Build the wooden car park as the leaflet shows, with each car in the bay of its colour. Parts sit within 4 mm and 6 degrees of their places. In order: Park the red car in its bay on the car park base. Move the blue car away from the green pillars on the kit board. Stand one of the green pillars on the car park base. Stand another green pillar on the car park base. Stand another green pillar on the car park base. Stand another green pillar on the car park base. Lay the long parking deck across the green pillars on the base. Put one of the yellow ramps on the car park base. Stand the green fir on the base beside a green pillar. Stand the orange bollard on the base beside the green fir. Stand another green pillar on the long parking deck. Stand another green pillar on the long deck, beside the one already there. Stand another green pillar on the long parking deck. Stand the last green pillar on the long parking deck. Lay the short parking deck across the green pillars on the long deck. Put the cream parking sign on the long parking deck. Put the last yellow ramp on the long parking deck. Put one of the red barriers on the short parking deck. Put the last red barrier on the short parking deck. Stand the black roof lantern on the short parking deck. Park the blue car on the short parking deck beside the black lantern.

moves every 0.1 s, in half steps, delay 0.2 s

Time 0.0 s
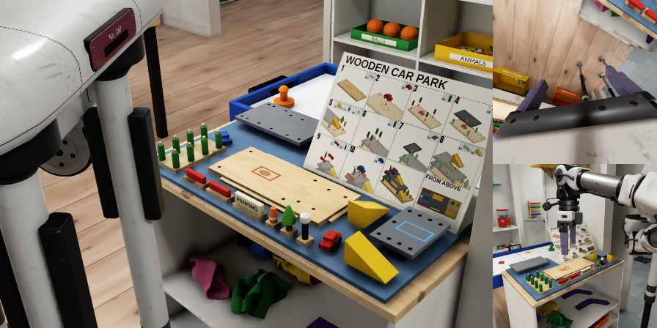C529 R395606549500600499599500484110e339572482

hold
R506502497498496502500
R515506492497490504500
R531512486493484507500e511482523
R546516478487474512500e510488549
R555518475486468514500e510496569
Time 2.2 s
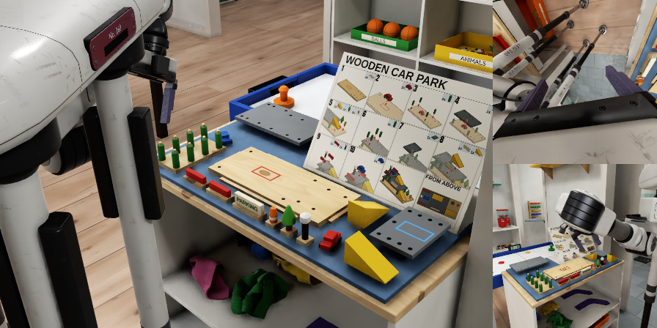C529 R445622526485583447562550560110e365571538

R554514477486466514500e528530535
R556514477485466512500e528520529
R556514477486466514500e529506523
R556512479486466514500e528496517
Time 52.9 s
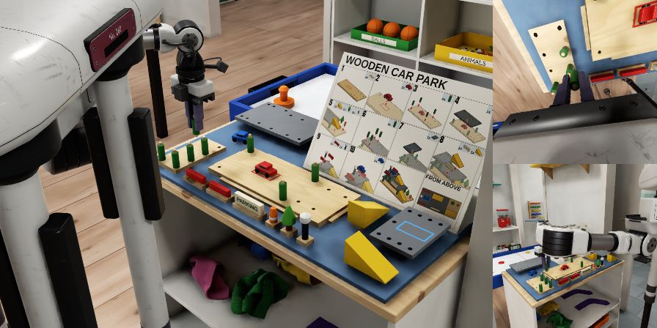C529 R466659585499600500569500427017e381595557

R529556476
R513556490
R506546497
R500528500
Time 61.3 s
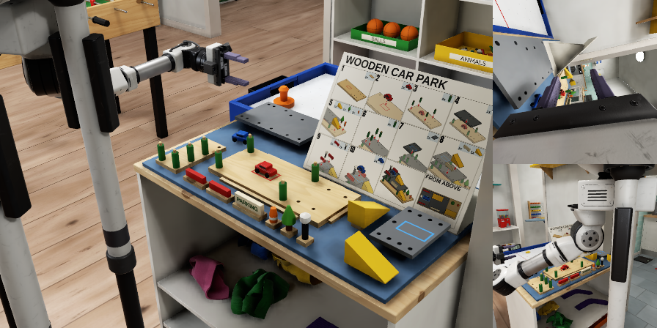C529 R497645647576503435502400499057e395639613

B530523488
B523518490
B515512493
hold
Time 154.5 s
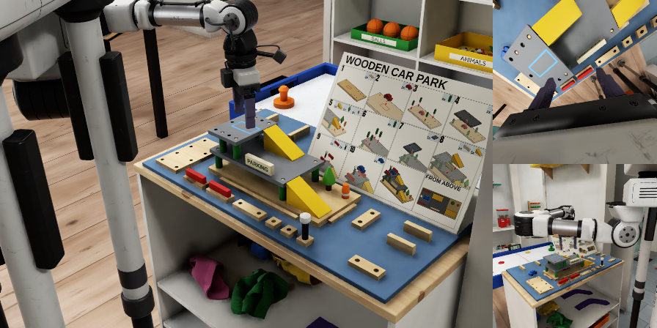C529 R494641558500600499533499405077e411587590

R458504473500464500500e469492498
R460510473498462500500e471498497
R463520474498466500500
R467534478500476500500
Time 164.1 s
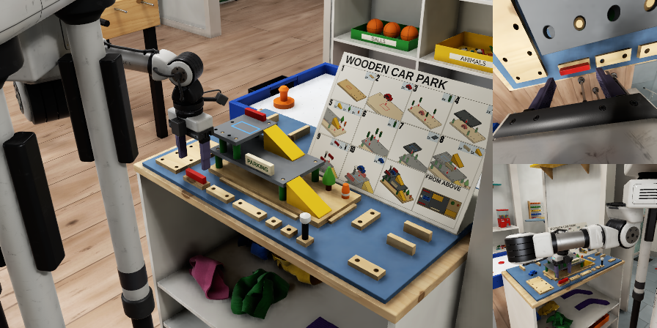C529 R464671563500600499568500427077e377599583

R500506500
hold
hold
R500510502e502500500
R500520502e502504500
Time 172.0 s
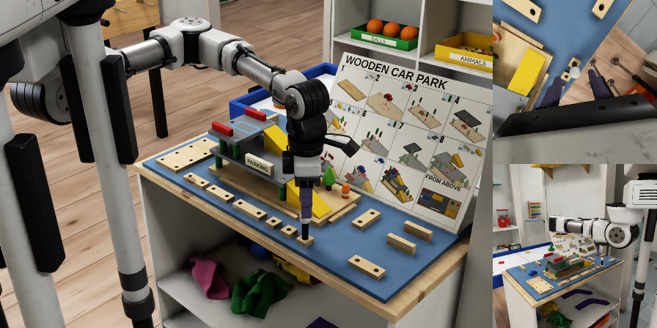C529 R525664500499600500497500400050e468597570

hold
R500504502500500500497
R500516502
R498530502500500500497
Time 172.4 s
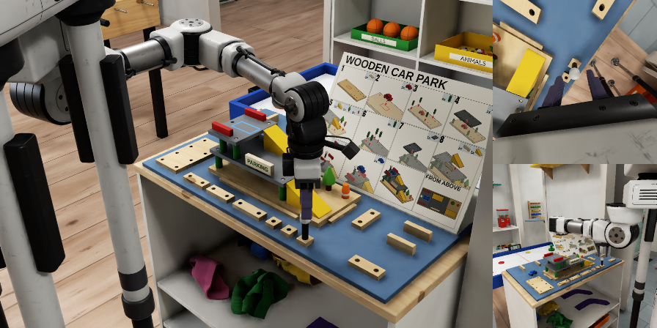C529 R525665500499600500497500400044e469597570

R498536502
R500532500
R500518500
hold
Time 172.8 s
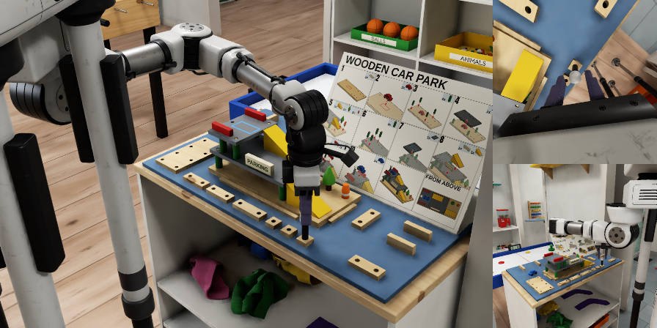C529 R525670500499600500497500400038e468600570

hold
R500500500500500500497
hold
hold
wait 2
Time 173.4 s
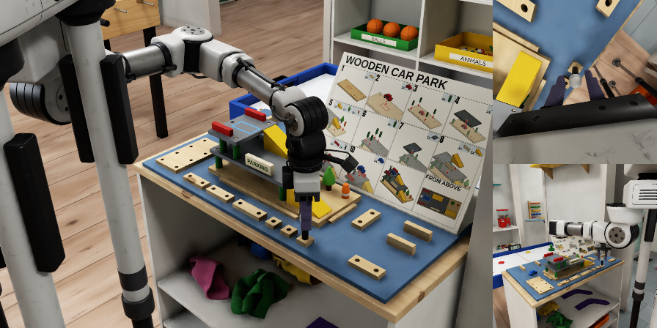C529 R525672500499600500497500400038e468601570

R500500500500500500497
hold
R500500500500500500497
hold
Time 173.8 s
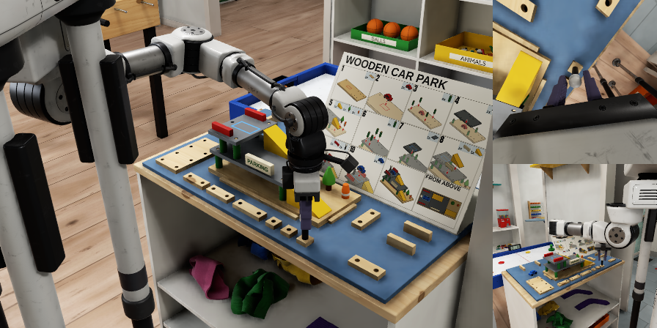C529 R525672500499600500497500400032e468601570

R500500500500500500497
hold
R500500500500500500497
hold
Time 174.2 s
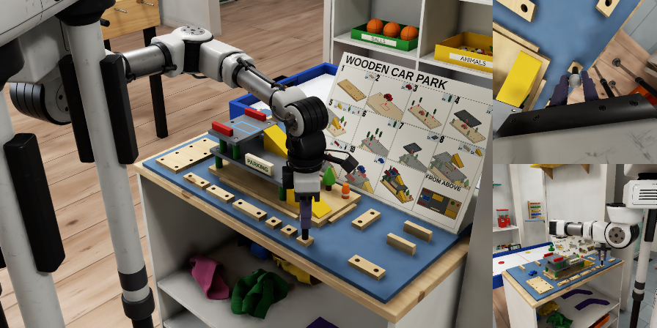C529 R525672500499600500497500400026e468601570

R500500500500500500497
hold
hold
R500494500
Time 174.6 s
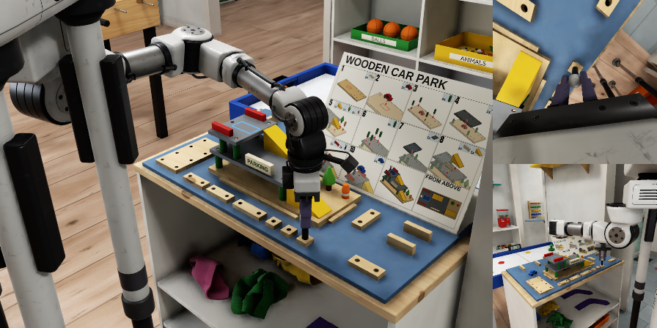C529 R525672500499600500497500400021e468601570

R500482500
R500464500e500474502
R498438504e495462507
R494422515e488460514
R483430540
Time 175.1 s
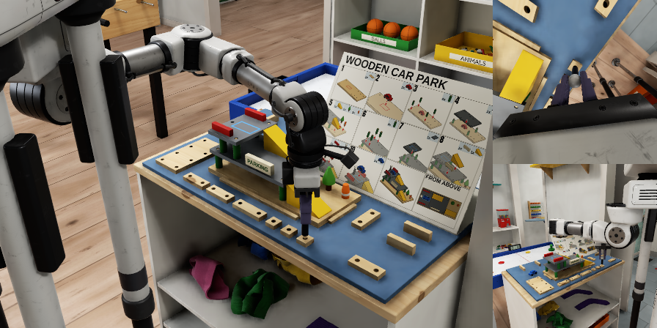C529 R525670500499600500497500400021e468599570

R472450566
R464460585e423480550
R459466594e413476549
R457470598e411482543
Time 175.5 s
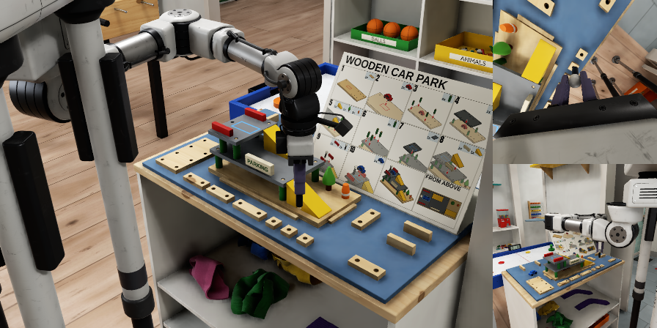C529 R521654508499600500497500400021e461592575

R459472598e408488539
R459472598e407486533
R457472598
R457472598
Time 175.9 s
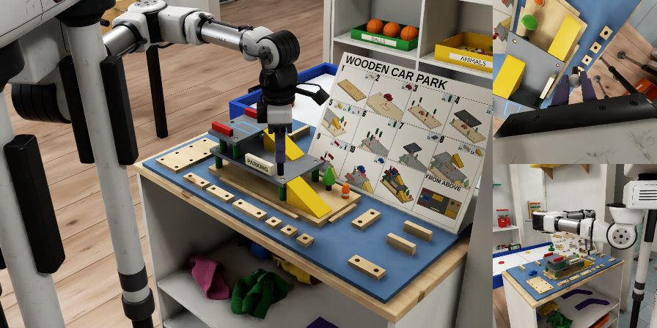C529 R513648528500600500497500400021e442589585

R459470598
R459470598e421490510
R459470596e424486505
R457470598e424492503
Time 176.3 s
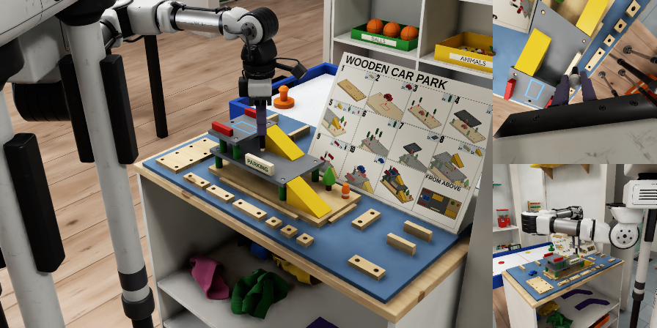C529 R504642548500600499497499400021e423587589

R457472598e432496500
R459474598e439494497
R461484591e449498496
R467508577e459510497
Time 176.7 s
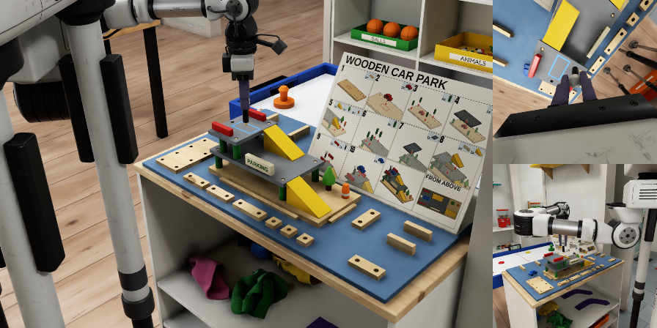C529 R495635569500600499497499400021e408585590

R476532555e468516498
R487542530
R495536513
R498522502
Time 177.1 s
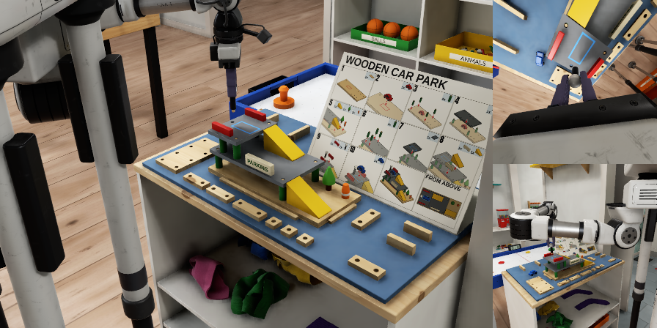C529 R488636585500600499497499400021e398587589

hold
hold
hold
R502502500
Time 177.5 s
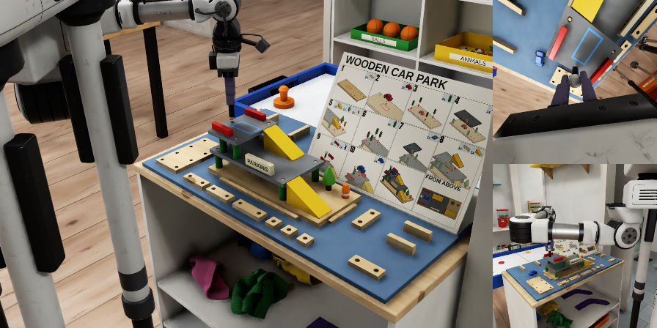C529 R487641586499600499497499400021e397589589

R502508502500498500500
R500512502
R500512500
R500512500
R500512500
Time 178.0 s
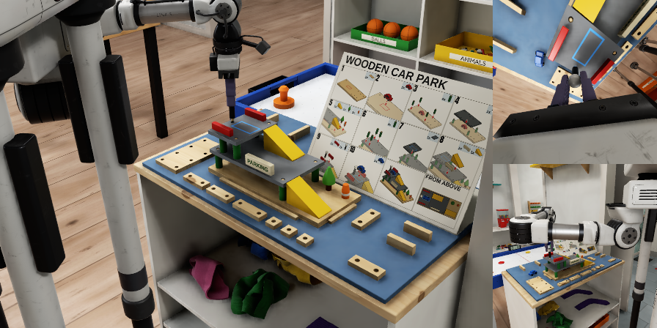C529 R487643587499600500498500400021e398590589

R500510500
hold
hold
hold
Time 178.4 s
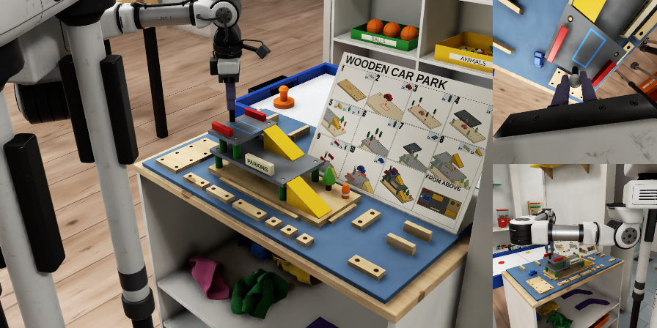C529 R487645587499600500498500400021e398591589

R500500500500500500517
hold
hold
hold
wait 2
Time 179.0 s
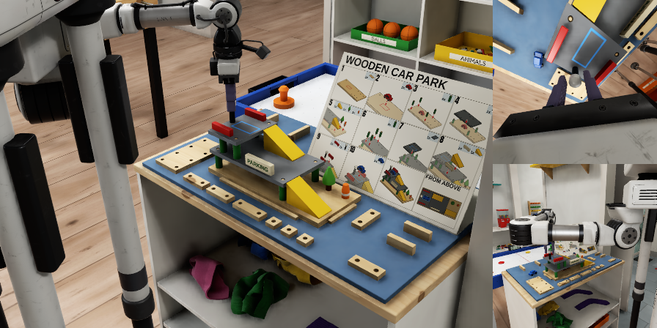C529 R487645587499600500498500400038e398592589

R500490500500502500500
R500476500500504500500
R500456502500510500500
R501440506500518500500e500466498
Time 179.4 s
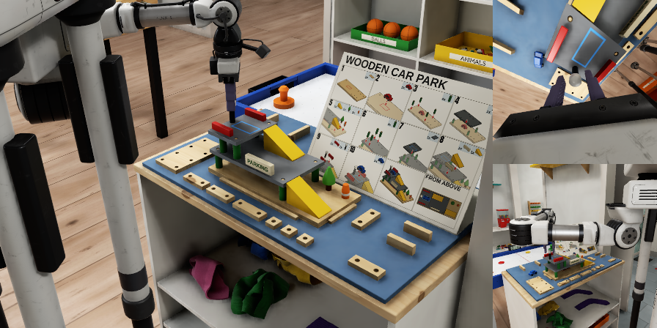C529 R487645587499600500497499400038e398591589

R502448518500524500508
R507482537500524500500
R509518559500526500500
R511542577500530500500
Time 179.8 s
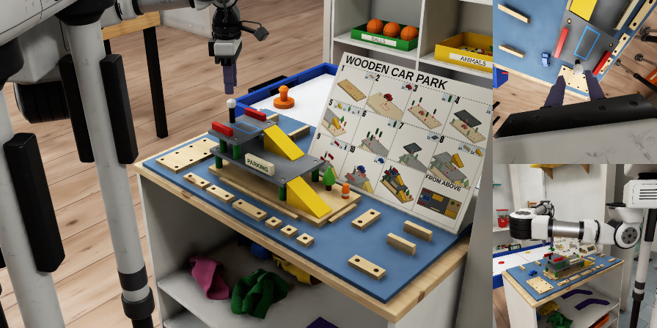C529 R488634589500600500484500401038e398586589

R512552585500534500500e519526504
R515556587500536500500e523526503
R513560577502532500500e525526503
R509566561502524500500e519530504
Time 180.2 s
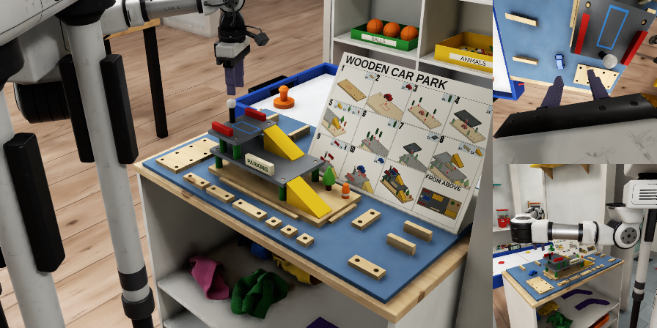C529 R490641603499600499465499406046e401590590

R507568541502516500500e514532500
R505568524e508536499
R503568512e502534498
R500570504e502534498
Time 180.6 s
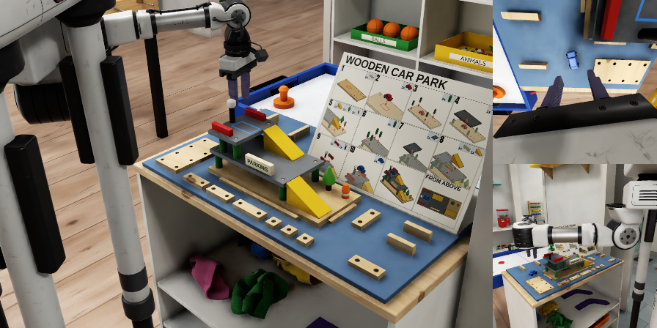C529 R492656617499600499448499415046e406597590

R500562502e502528498
R500550500
R500532498
R500514500
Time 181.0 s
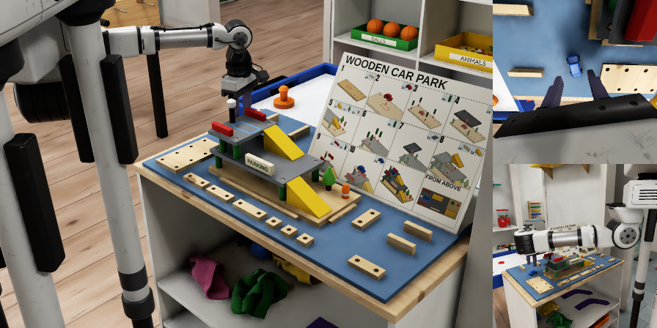C529 R492670618499600500448499415046e407604590

R500502500
hold
hold
R500514500
R500528500
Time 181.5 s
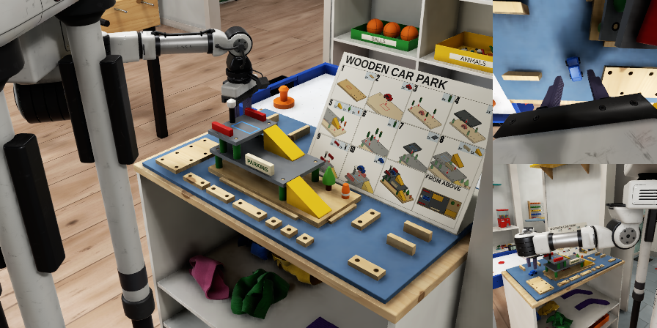C529 R492673618499600500448499415046e407606590

R500538500
R498534500
R498522500
R500508500500500498500
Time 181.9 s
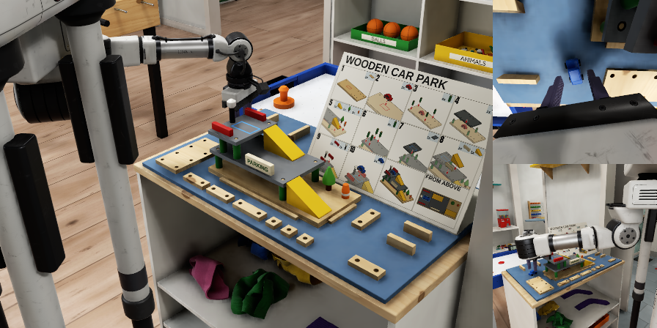C529 R492677618499600500448499415046e407609589

hold
R500498500500500500460
R500498500500500500460
R500500500500500500460
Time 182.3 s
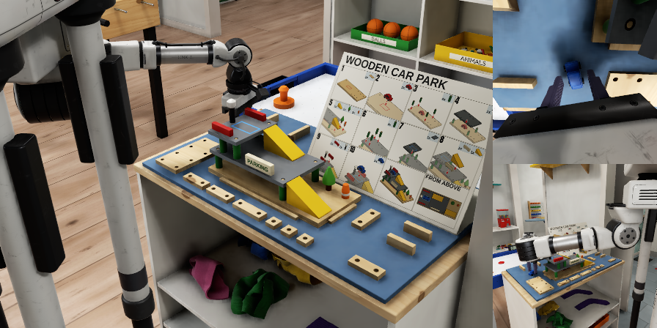C529 R492680617500600500448500415046e407610589

hold
R500500500500500500469
hold
R500498500
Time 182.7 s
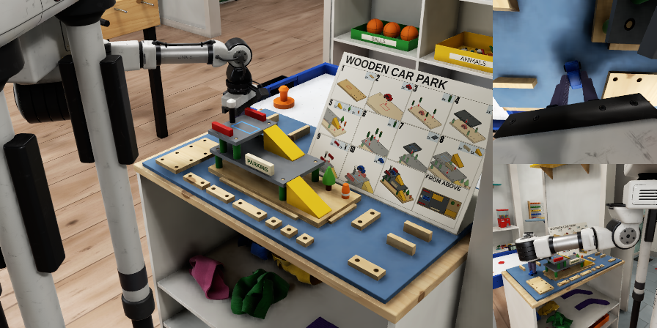C529 R492680617500600500448500415022e407610589

R500484500500502500500
R500464500e500478504
R500436500500506500500e495460505
R500412498500510500500e499452506
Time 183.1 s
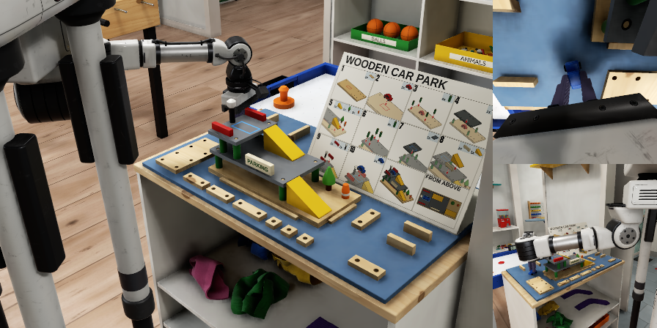C529 R492679617500600500447500415021e407610589

R499400494498512500500e497450504
R502398484498510500500e496452502
R504404465500510500500e496454502
R506414447500512500500
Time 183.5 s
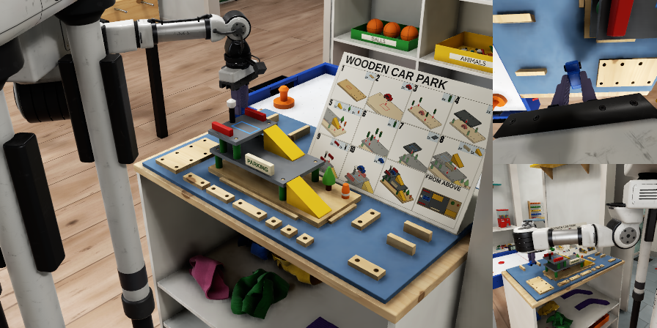C529 R492660617500600499442499419021e406601590

R506426431500512502500
R506434421500510502500e496466498
R508438416500510500500e500464498
R508440416498512500500e504466498
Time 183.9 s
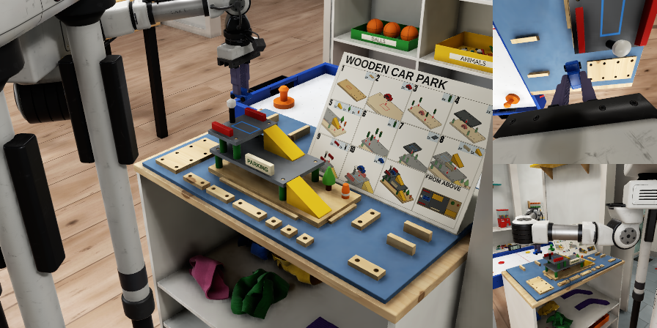C529 R493642605500600500435500424021e405592590

R508442416498512500500e508468497
R506450419498510500500
R506478431498506500500
R504510449500504500500
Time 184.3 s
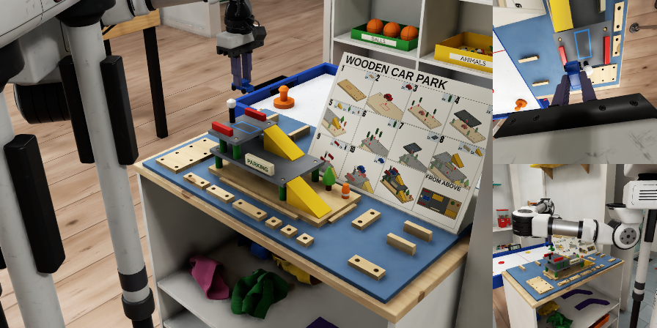C529 R495630587500600500429500429021e405585590

R505532471
R503536488
R500524496
hold
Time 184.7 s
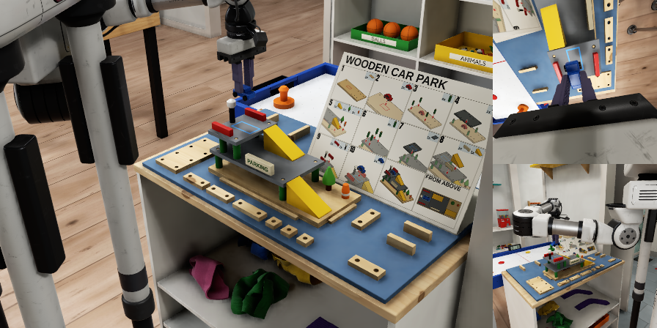C529 R496632578500600500428500431021e407585590

R500500502
hold
hold
hold
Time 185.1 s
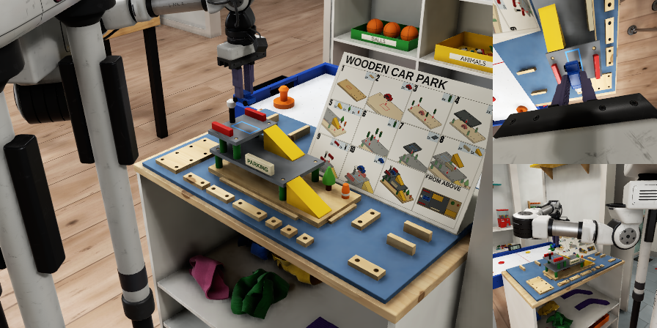C529 R496634578500600500428500431021e407587590

R500512500
R500528500500500502500e502510502
R500546500e502518502
R500558498e498520500
R500558500
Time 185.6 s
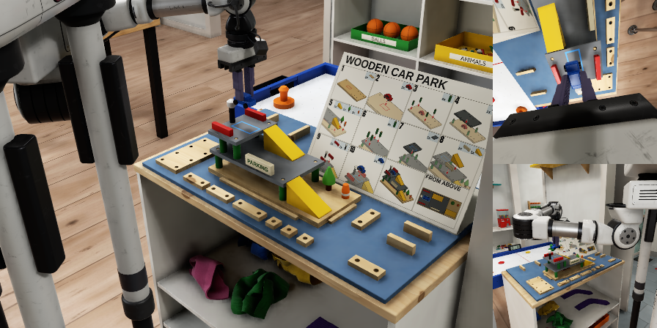C529 R496636578499600500428499431021e407588590

R500546502
R500530500
R500520498
R500510500
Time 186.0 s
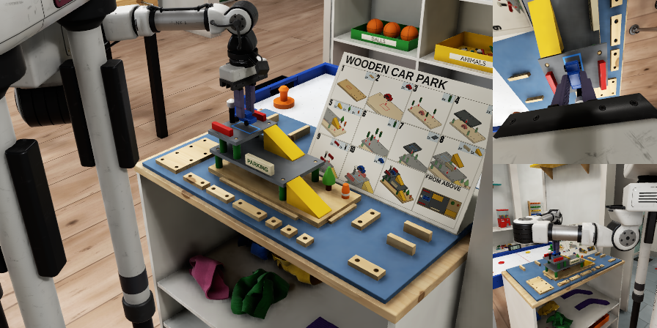C529 R496648578499600500428499431021e407593590

R500504500
hold
hold
R500500500500500500525
hold
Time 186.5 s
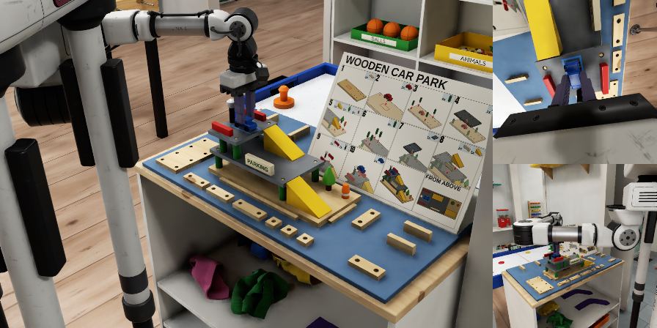C529 R496650578499600500428499431021e407594590

hold
hold
hold
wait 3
R500490500
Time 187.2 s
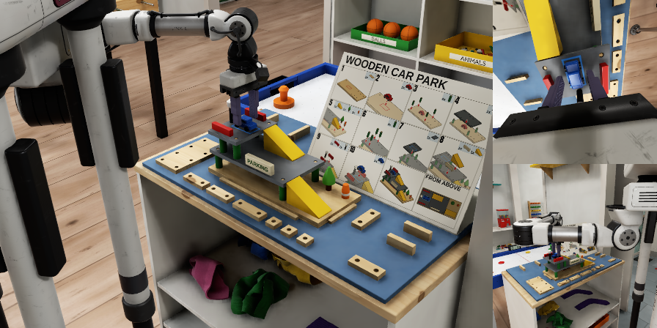C529 R496650578499600500428499431046e407594590

R500474500
R498448500
R496420498
R480408488500500500540e487454495
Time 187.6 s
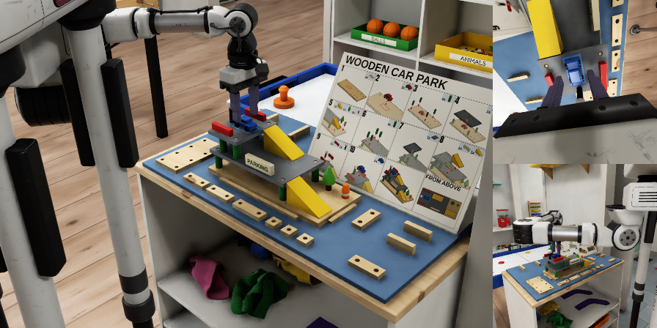C529 R496647578499600500428499431046e407593590

R456416473500500500540e463452492
R435430462500500500540
R424442457498500500540e434456484
R430458458498500502540e431442478
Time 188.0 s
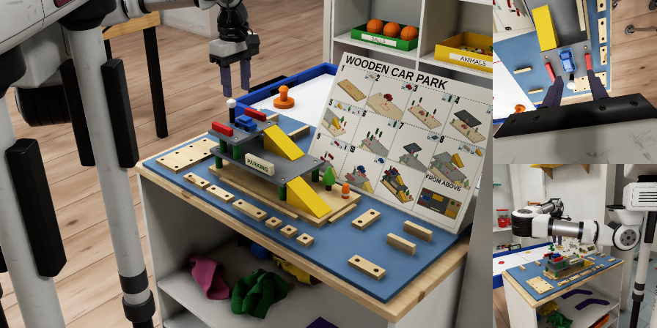C529 R490629574499600500428500431046e403585589

R448472468500500502540
R467484480498500500540
R487494492498500500540
R498500498498500500540
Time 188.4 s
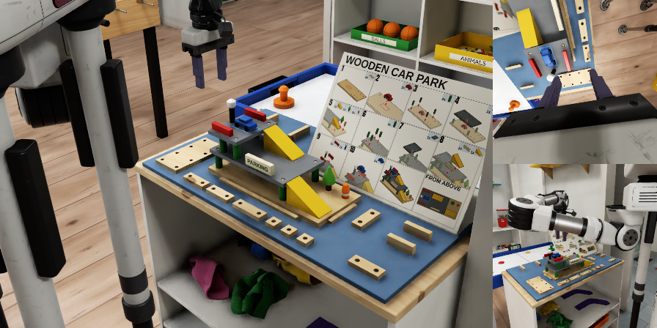C529 R477621566499600500428500431061e391575585

R500502500500500502527
hold
hold
hold
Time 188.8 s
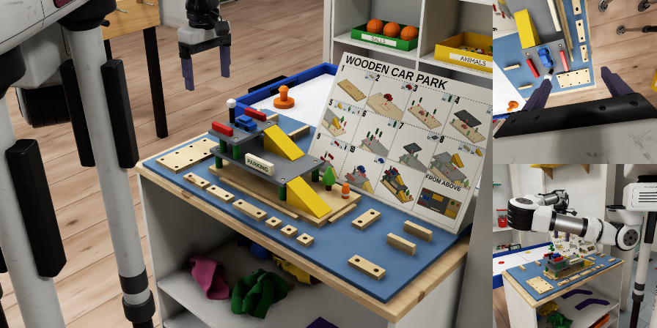C529 R476620566499600499428499431094e389575585

hold
hold
hold
hold
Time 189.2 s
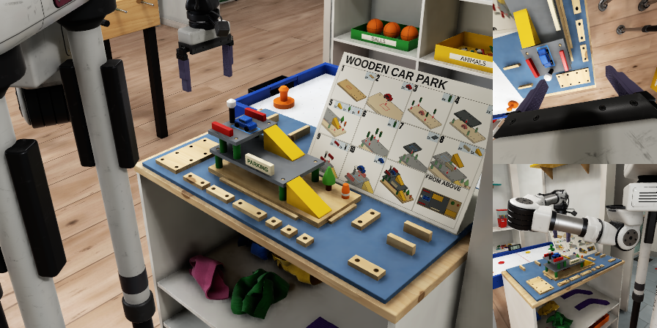C529 R476620566499600499428499431110e389575585

hold
hold
hold
hold
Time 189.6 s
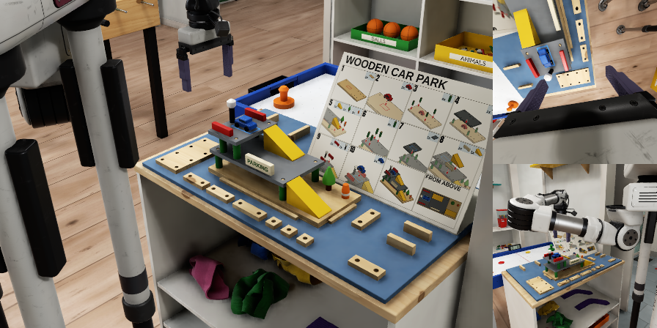C529 R476621566499600499428499431110e389575585

done
